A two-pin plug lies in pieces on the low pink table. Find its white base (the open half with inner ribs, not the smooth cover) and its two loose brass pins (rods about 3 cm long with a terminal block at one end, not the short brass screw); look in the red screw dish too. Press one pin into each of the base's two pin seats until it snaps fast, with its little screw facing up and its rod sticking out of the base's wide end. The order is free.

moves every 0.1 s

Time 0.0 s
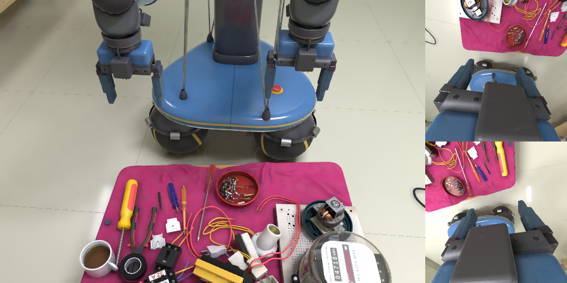C546 R454612384500600500400500509094e458571462 L536606381500600500400500509094e560571454

R500500500500500500460
R507500498500499500460 L507499500499500500500
R517501496500498500460 L519497499498500500500
R530501493500496500500 L533496498497500500500
R540502490500494500460 L545495497497500500500
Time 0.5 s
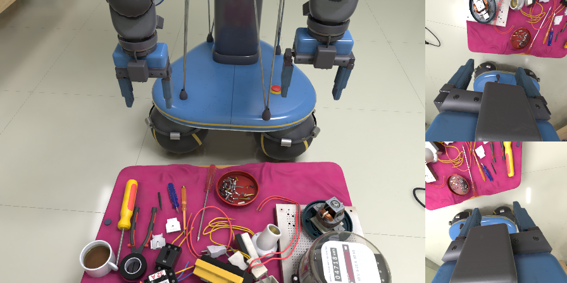C546 R464612382500600500400500504066e459570460 L547605380500600497400500509094e562571456

R548503487500493500460 L553493497497500499500
R553503486500492499460 L557493497497500499500
R555503486500492499466 L553494497497500499500
R555503486500492500500 L544494497
R555503486499492500500 L532495498499500499500
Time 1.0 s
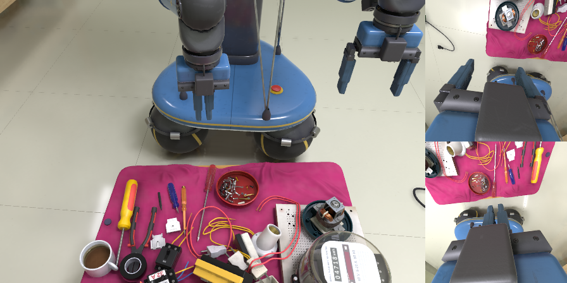C546 R493614374499600500401499489010e467567450 L574601379500600492400501509094e567572458

R553503486500492499500 L522497498
R547503488500493499500 L512499499
R539502490500495499500 L505499500
R529501493500496499500
R520500494499497499500 L500500500499500499500
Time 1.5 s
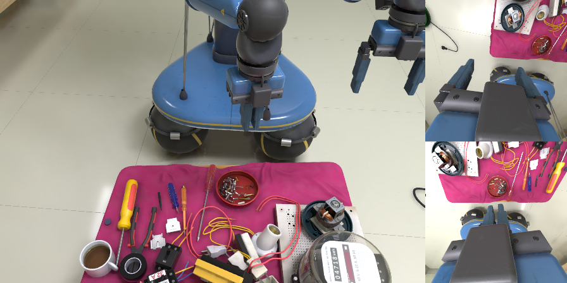C546 R515616368500600500402500478010e478561440 L579601378501600492400502509094e568571457

R511500497
R504500499
hold
hold
hold
R500501500 L500501500
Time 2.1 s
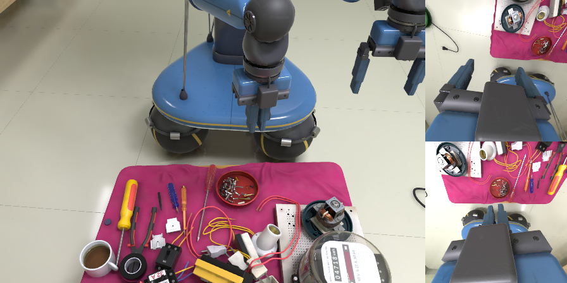C546 R517616368500600500402500478010e479560439 L579601378501600491400502509094e567572457

R500505500e500505500 L500504500e500505499
R500510500e500510500 L500509500e500510499
R500514500e500515500 L500514500e500515499
R500518500e500518500 L500518500e500518500
R500522500e500520500 L500522501e500520501
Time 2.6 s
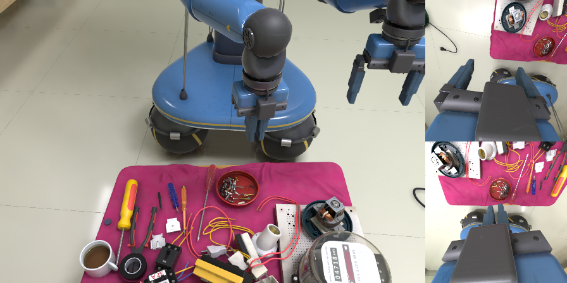C546 R517624368500600500402500478010e479566439 L579608378501600491400502509094e567578457

R500525500e500520500 L500525500e500520502
R500523500e500520500 L500523500e500520501
R500519500e500520500 L500520500e500520500
R500519500e500520500 L500519500e500520499
R500520500e500520500 L500519500e500520499
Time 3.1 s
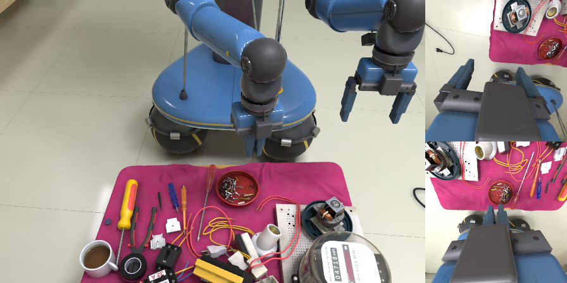C546 R517636368500600500402500478010e479578439 L579621378501600491400502509094e567589458

R500519500e500520500 L500518500e500520499
R500519500e500520500 L500519500e500520499
R500520500e500520500 L500521500e500520500
R500520500e500520500 L500520500e500520500
R500518500e500520500 L499518500e500520499
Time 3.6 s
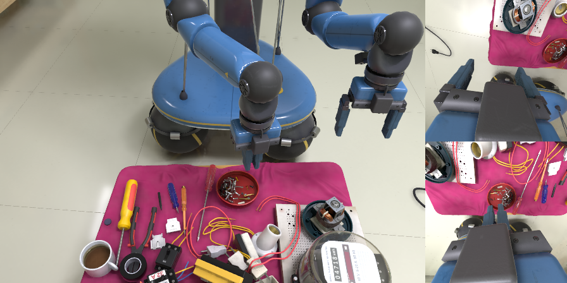C546 R517646368500600500402500478010e479589439 L579631378501600491400502509094e567600458

R500519500e500520500 L499519500e500520499
R500521500e500520500 L500521500e500520500
R500519500e500520500 L500520500e500520499
R500518500e500520500 L500519500e500520499
R500519500e500520500 L500519500e500520499
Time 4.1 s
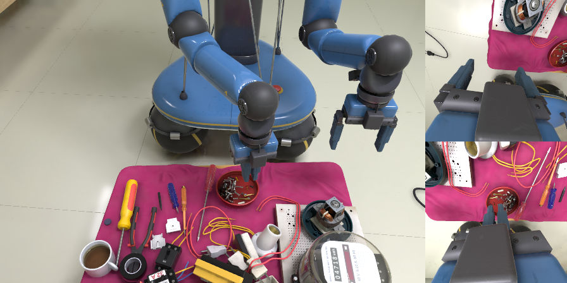C546 R517658368500600500402500478010e479600439 L579643378501600491400502509094e567611458

R500521501e500520500 L500520500e500520500
R500520500e500520500 L500519500e500520499
R500520500e500520500 L500520501e500520500
R500519500e500520500 L500520500e500520500
R500519500e500520500 L500519500e500520499
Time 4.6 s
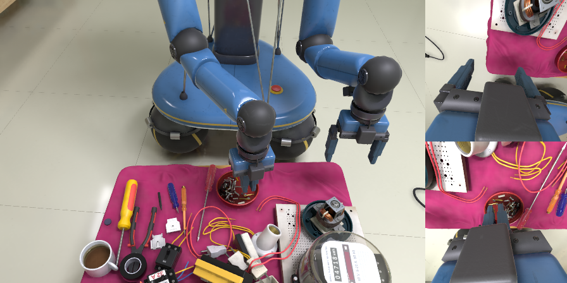C546 R517670368500600500402500478010e479611439 L579655378501600491400502509094e567623458

R500518500e500520500 L500518500e500520499
R500515500e500520500 L500515500e500520498
R500510500e500516500 L500510500e500516497
R500506500e500509500 L500505500e500509498
hold
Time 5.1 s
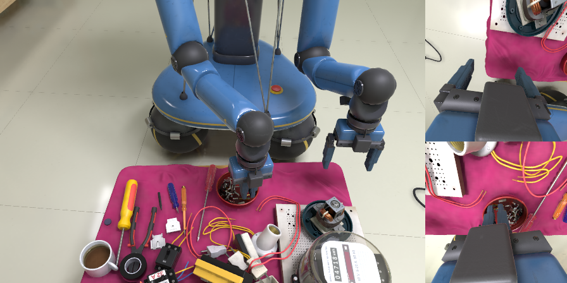C546 R517676368500600500402500478010e479620439 L579660378501600491400502509094e567632457

hold
hold
L500501501
hold
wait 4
R500500501
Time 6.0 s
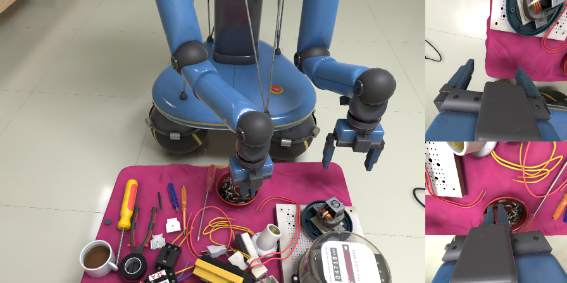C546 R517676368500600500402500478010e479620439 L579660378501600491400502509094e567632457

R500501504
R501501505
R501502505500501500500
R501502505
R501502506500501500500
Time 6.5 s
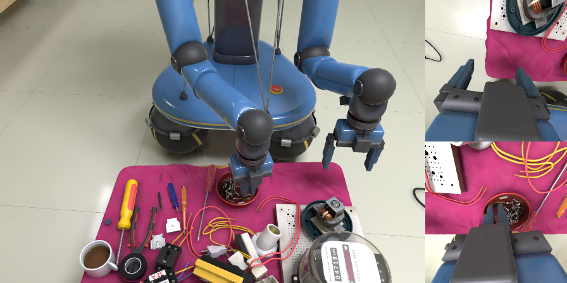C546 R517677370500600500402500479010e479621441 L579660378501600491400502509094e567632457

R502502505
R501503503
R501505502
R500505502
R500505501
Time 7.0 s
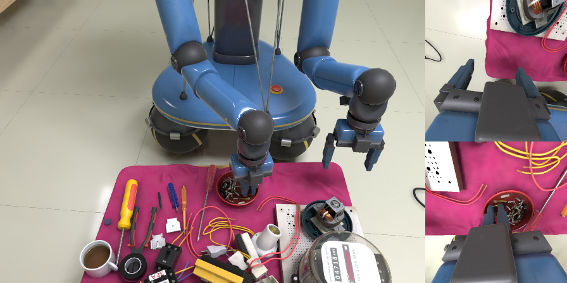C546 R518679372500600500402500479010e479622442 L579661378501600491400502509094e567632457

R500505500500501500500
R500505500
R500500500500500500500
hold
hold
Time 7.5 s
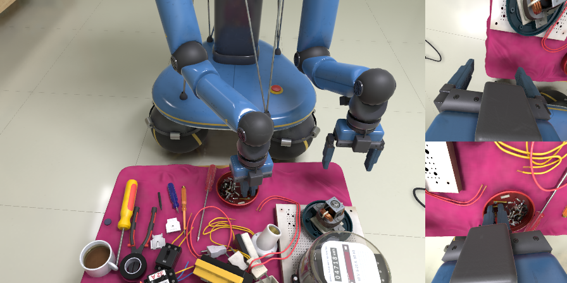C546 R518680372500600500402500480010e479622442 L579661378501600491400502509094e567632457

hold
hold
hold
hold
R499498500
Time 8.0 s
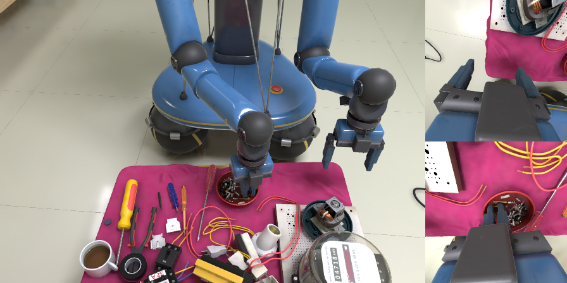C546 R518680372500600500402500480010e479622442 L579661378501600491400502509094e567632457

R498497500
R496498499
R495500500
R497502500
R499504500
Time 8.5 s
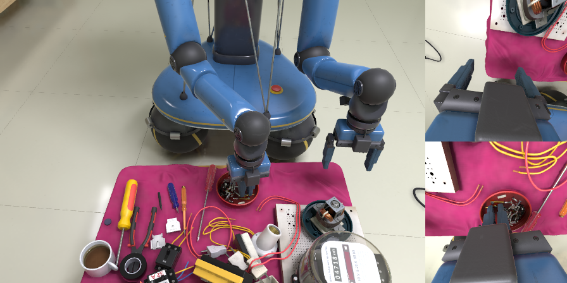C546 R516680372500600500402500480010e478622442 L579661378501600491400502509094e567632457

hold
hold
hold
R500500500500500500490
hold
hold
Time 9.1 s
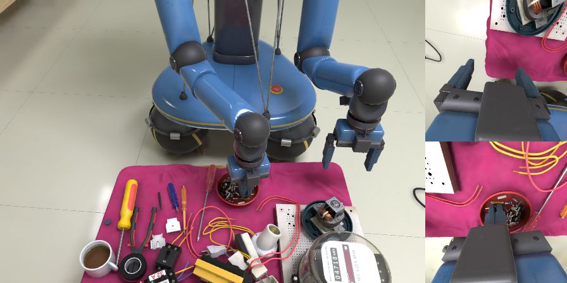C546 R516680372500600500402500480005e478622442 L579661378501600491400502509094e567632457

hold
hold
hold
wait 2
R500497500
R500494500
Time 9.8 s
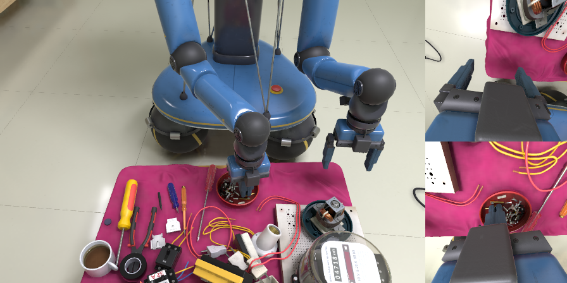C546 R516679372500600500402500480004e478622442 L579661378501600491400502509094e567632457

R500491500
R499488500500502500500
R496486497500508500500
R491487494500514500500
R480488487500522500500
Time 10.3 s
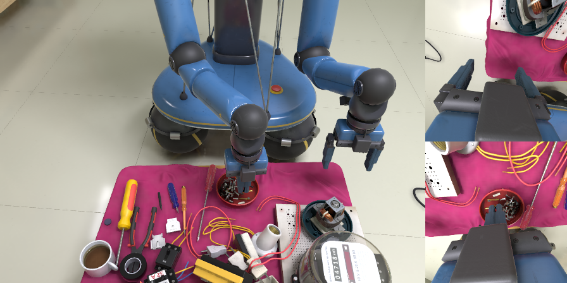C546 R513673370500600500400500496004e477622441 L579661378501600491400502509094e567632457

R469490480500529500500
R461493474500531500500
R457495471500531500500
R455497470500531500500
R454498470500530501500
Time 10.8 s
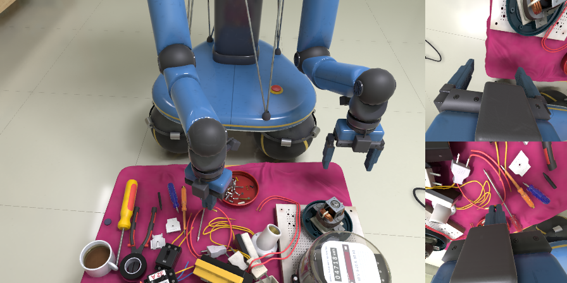C546 R490670355501600500415500553004e471619433 L579661378501600491400502509094e567632457

R455500470500530501500
R455502470500530500500
R456504471499531500500
R458506473499531501500
R467508478499528501500
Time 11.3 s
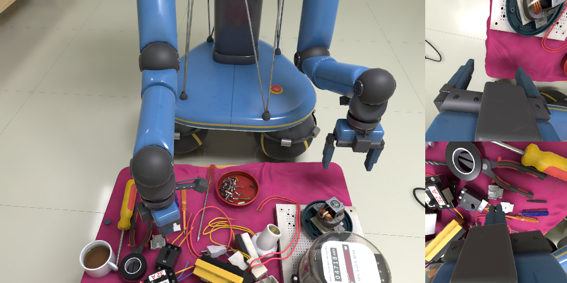C546 R466672339500600500459500591004e462611420 L579661378501600491400502509094e567632457

R477509484499523500500
R487509491500517500500
R495508496500511500500
R499505499
R500501500499501500500
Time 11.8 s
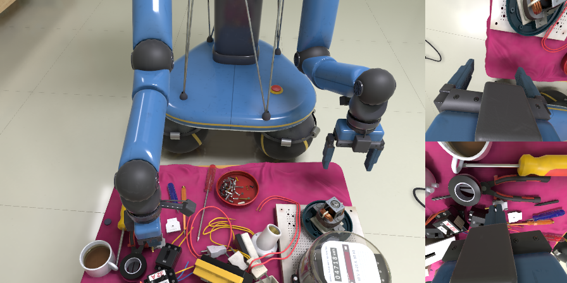C546 R461676336500600500481500598004e459606415 L579661378501600491400502509094e567632457

hold
hold
hold
R501502500500501500500
R501505501500503500500
R501506501
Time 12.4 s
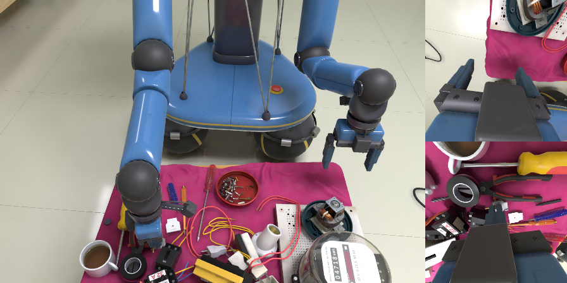C546 R461678336500600500484500599004e460606415 L579661378501600491400502509094e567632457

R501505500
R500504499
R500504500
R500503501
R500503501
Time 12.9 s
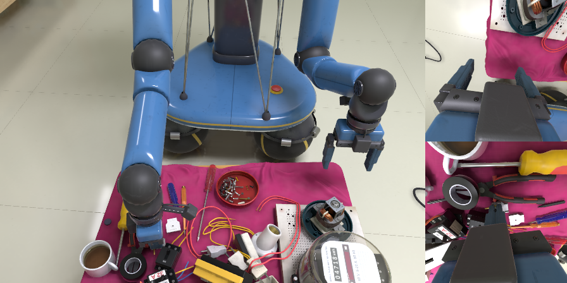C546 R461680336500600500484500599004e460606415 L579661378501600491400502509094e567632457

R500503500
R500503499
hold
hold
R500498501
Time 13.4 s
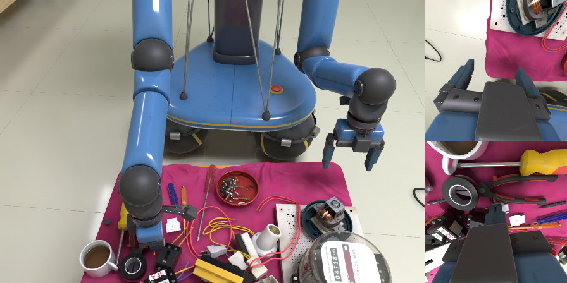C546 R461681336500600500484500599004e460605414 L579660378501600491400502509094e567632457

R500495501
R500495500
hold
hold
hold
hold
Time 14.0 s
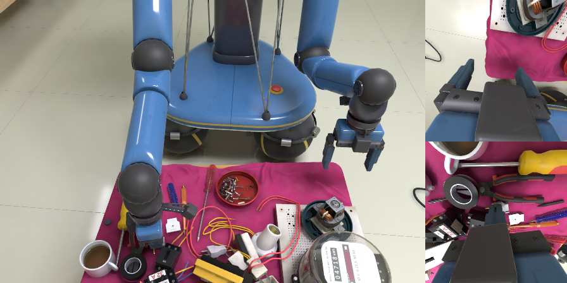C546 R461679336500600500484500599004e460606415 L579661378501600491400502509094e567632457

R499500501500505500500
R499500503500510500500
R499501504500512500500
R499501504500513500500
R499502503500511500500
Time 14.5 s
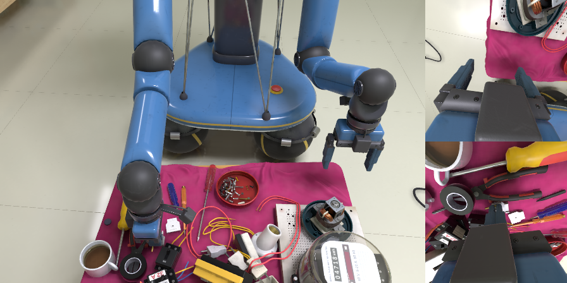C546 R461680337500600500503500600004e459608416 L579661378501600491400502509094e567632457

R499503502500507500510
R499502501500503500506
hold
R500500500
R500499500
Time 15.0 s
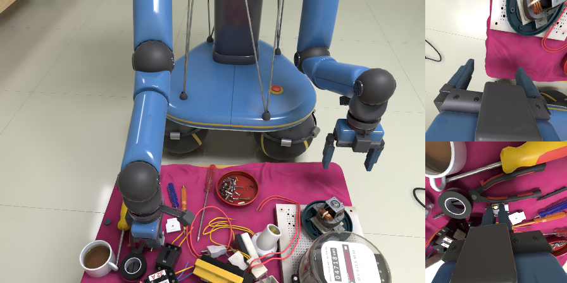C546 R461681338500600500508500600011e459608417 L579661378501600491400502509094e567632457

R501496500
R501491500
R505486503500501500500
R512482508500502500500
R524483515501504500500
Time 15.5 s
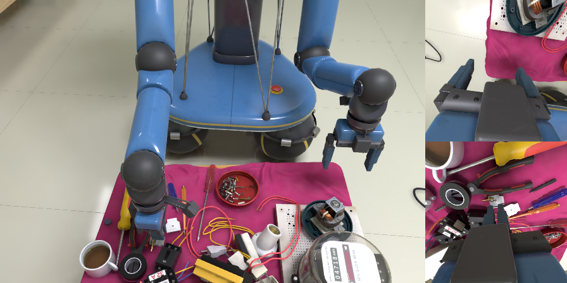C546 R465674340500600499510501600010e460610419 L579661378501600491400502509094e567632457

R535486522501505500500
R543491528500506500500
R547496530500507500500
R548499531501507500500
R548500531501507500500
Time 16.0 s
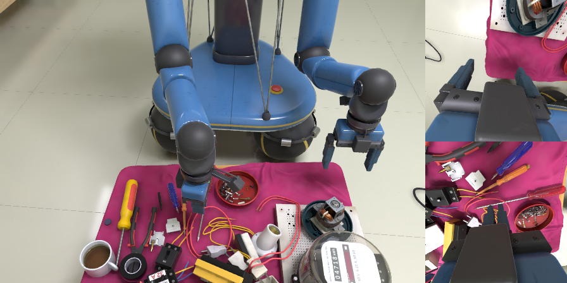C546 R489670356500600500522500598010e469619432 L579661378501600491400502509094e567632457

R547502530500508500500
R545504529500508500500
R538506524500506499500
R530508519501505499500
R519509512501505500500
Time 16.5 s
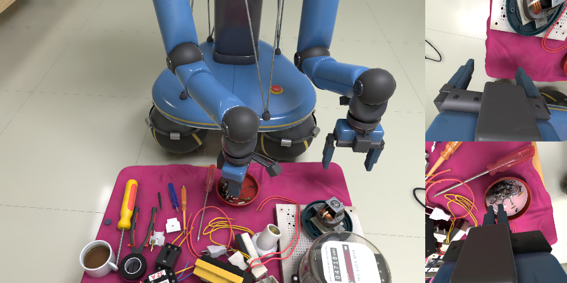C546 R510673369500600500534500594010e476622441 L579661378501600491400502509094e567632457

R510509507500504500500
R505506503
hold
hold
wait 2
R506502499500499500500
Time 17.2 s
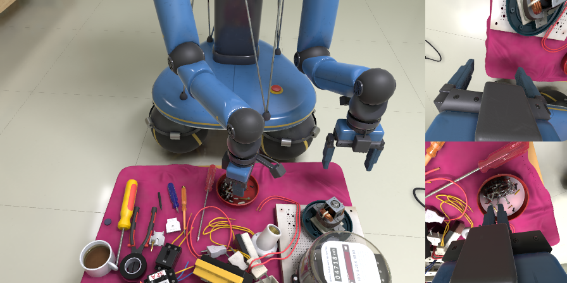C546 R512675370500600500537500593010e477622442 L579661378501600491400502509094e567632457

R511505497500498500500
R510508496
R506508496
R502507498
R500505500
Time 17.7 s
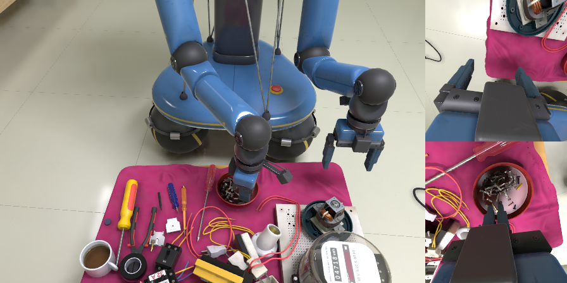C546 R516679368500600500535500594010e479621439 L579661378501600491400502509094e567632457

hold
R500501500
hold
hold
hold
R500499500
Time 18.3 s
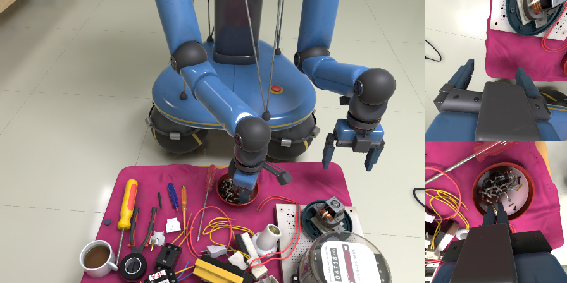C546 R516680368500600500535500594010e479621439 L579661378501600491400502509094e567632457

hold
hold
hold
R500499500500500500490
hold
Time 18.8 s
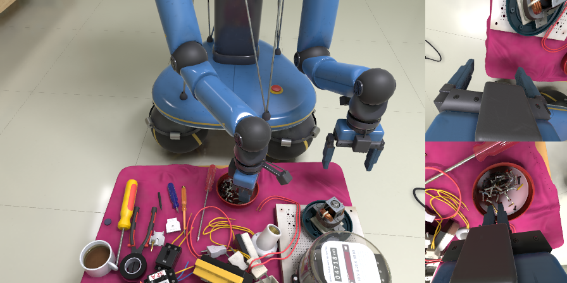C546 R516680368500600500535500594010e479621439 L579661378501600491400502509094e567632457

R500500500
hold
hold
hold
hold
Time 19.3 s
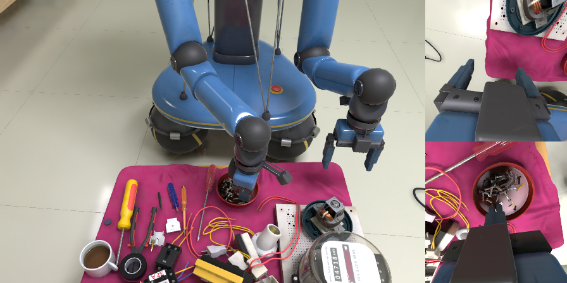C546 R516680368500600500535500594004e479621439 L579661378501600491400502509094e567632457

hold
hold
R500497501
R499494501
R499491501
R498488501500499500500
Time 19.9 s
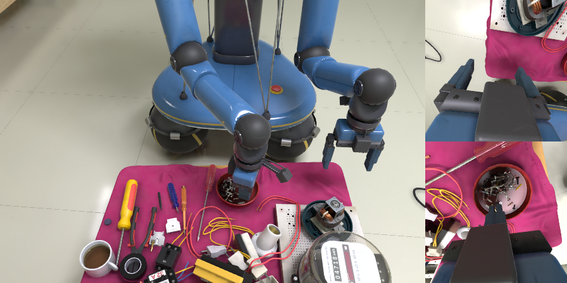C546 R515678368500600500535500594004e479621440 L579661378501600491400502509094e567632457

R495487499500492500500
R489487494500483500500
R478488486501474500500
R467489478500467500500
R457492472500462500500
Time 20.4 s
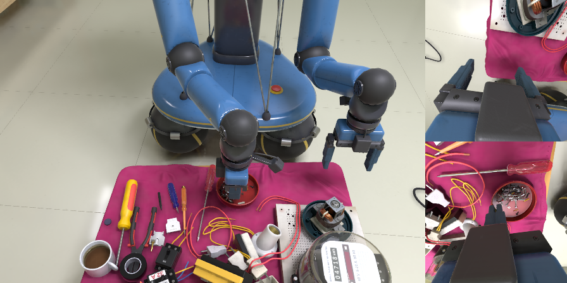C546 R506671363500600500498500600004e476620437 L579661378501600491400502509094e567632457

R451495468500460500500
R449498467500460500500
R448500467500460501500
R449502467499462501500
R452504469499464500500
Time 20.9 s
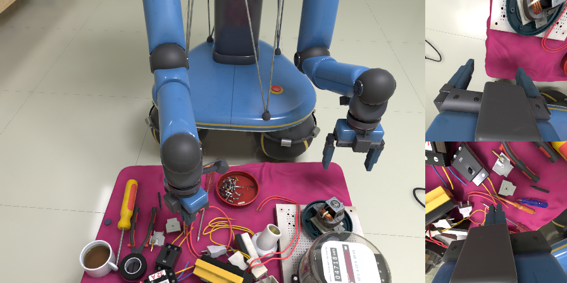C546 R478670345500600500430500571004e466613424 L579661378501600491400502509094e567632457

R459508474499469500500
R468511480499476501500
R481512487500485501500
R491511493500492500500
R497507498
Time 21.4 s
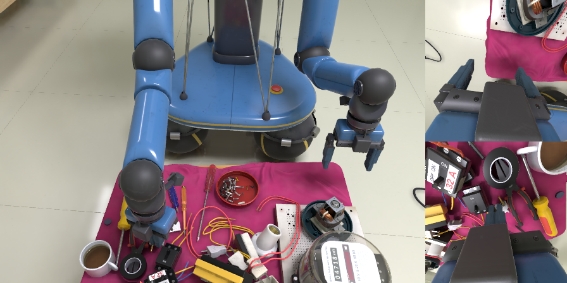C546 R463676335500600501408500539004e460605414 L579661378501600491400502509094e567632457

hold
hold
hold
hold
R500503500
R499507500
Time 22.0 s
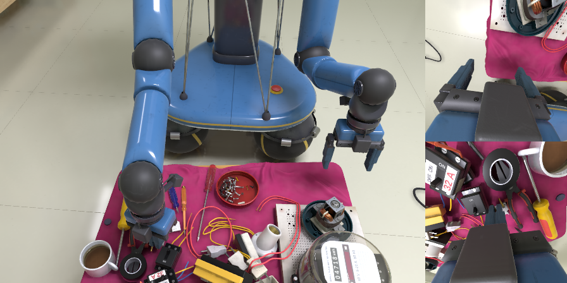C546 R462677335500600500408500539004e460605414 L579661378501600491400502509094e567632457

R499507500
R500505500
R500503500
R500503500
R500503500
